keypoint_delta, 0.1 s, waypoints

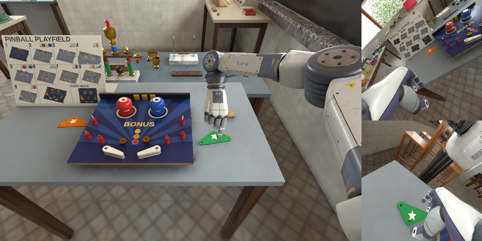R 133 468 455, 0 100 0, -1 0 -100, 46, tips 15 5 124, 15 89 125, 7 44 74, -10 41 66, -22 39 60. L -505 322 142, 0 100 0, 12 0 -99, 18, tips 15 -24 124, 15 -70 125, 6 -44 74, -10 -40 66, -21 -39 59. Base. Head -13 44. Camera 1329, 0 70 72, 100 0 0

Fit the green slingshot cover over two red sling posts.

R500542497496500502504500502t500500500i500500500m500499500r500500500l500501500 L500501500500499505501499496t500500500i499500500m500500500r500500500l501500499 B500501500 E499500
